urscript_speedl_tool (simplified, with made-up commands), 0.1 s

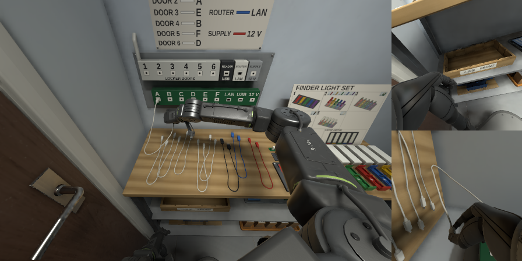R -106 382 518, 0 70 71, -100 0 1, 2, tips 13 29 104, 14 49 105, 5 38 53, -8 35 47, -18 36 42. L -103 665 102, 39 92 -8, 28 -20 -94, 81, tips 13 10 103, 18 -89 104, 3 -90 105, -11 -90 102, -24 -88 86. Base. Head -24 40. Camera 1326, 0 64 76, 100 0 0

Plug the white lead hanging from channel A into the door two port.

right: speedl(in_tool([-0.150, 0.000, -0.156, 0.00, 0.00, 0.00]), a=5)
right: rq_move(255)
right: set_thumb([0.000, 0.000, 0.000])
right: set_index([0.000, 0.000, 0.000])
right: set_middle([0.000, 0.000, 0.000])
right: set_ring([0.000, 0.000, 0.000])
right: set_little([0.000, 0.000, 0.000])
left: speedl(in_tool([0.000, 0.000, 0.000, 0.00, 0.00, 0.00]), a=5)
left: rq_move(0)
left: set_thumb([0.000, 0.000, 0.000])
left: set_index([0.000, 0.000, 0.000])
left: set_middle([0.000, 0.000, 0.000])
left: set_ring([0.000, 0.000, 0.000])
left: set_little([0.000, 0.000, 0.000])
set_base([0.000, 0.000, 0.00])
set_head([0.00, 0.00])
